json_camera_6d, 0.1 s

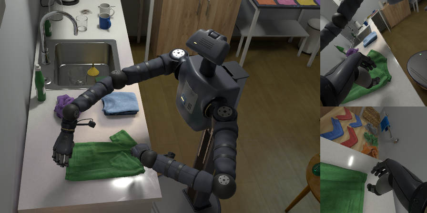R -411 240 1677, -11 74 67, -17 65 -74, 35, tips 15 23 124, 21 72 125, 4 73 125, -12 72 122, -28 74 109. L -82 245 1728, -16 60 79, 23 80 -56, 31, tips 15 -23 124, 21 -70 125, 3 -70 125, -12 -71 122, -28 -72 109. Base. Camera 1434, 11 -74 -66
{"right": {"position": [-0.411, 0.240, 1.677], "rotation": [0.979, 0.195, -0.057, -0.172, 0.645, -0.744], "gripper": 0.035, "thumb": [0.015, 0.023, 0.124], "index": [0.021, 0.072, 0.125], "middle": [0.004, 0.073, 0.125], "ring": [-0.012, 0.072, 0.122], "little": [-0.028, 0.074, 0.109]}, "left": {"position": [-0.082, 0.245, 1.728], "rotation": [0.959, -0.091, 0.269, 0.232, 0.797, -0.557], "gripper": 0.031, "thumb": [0.015, -0.023, 0.124], "index": [0.021, -0.070, 0.125], "middle": [0.003, -0.070, 0.125], "ring": [-0.012, -0.071, 0.122], "little": [-0.028, -0.072, 0.109]}, "base": [0.000, 0.000, 0.000]}

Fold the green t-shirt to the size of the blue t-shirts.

{"right": {"position": [-0.410, 0.234, 1.676], "rotation": [0.979, 0.194, -0.057, -0.171, 0.646, -0.744], "gripper": 0.034, "thumb": [0.015, 0.022, 0.124], "index": [0.021, 0.071, 0.125], "middle": [0.004, 0.072, 0.125], "ring": [-0.012, 0.072, 0.122], "little": [-0.028, 0.074, 0.109]}, "left": {"position": [-0.083, 0.240, 1.726], "rotation": [0.958, -0.090, 0.271, 0.235, 0.788, -0.570], "gripper": 0.031, "thumb": [0.015, -0.023, 0.125], "index": [0.021, -0.070, 0.125], "middle": [0.004, -0.070, 0.125], "ring": [-0.012, -0.071, 0.122], "little": [-0.028, -0.072, 0.109]}, "base": [0.000, 0.000, 0.000]}
